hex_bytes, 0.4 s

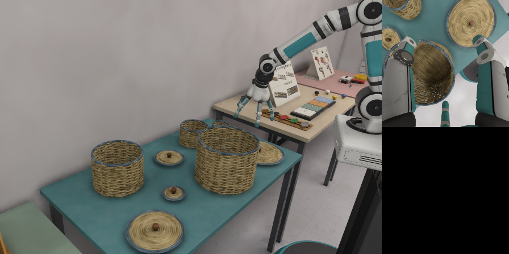R 327 535 1326, -6 98 18, 63 18 -75, 158, tips 0 -90 147, 86 -28 147, 53 73 147, -53 73 147, -86 -28 147. Base. Camera 1621, 3 43 90, 100 -7 0

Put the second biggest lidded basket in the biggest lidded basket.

4D57B564490955B88B000800800800800800800800800800800800800800800800800800800
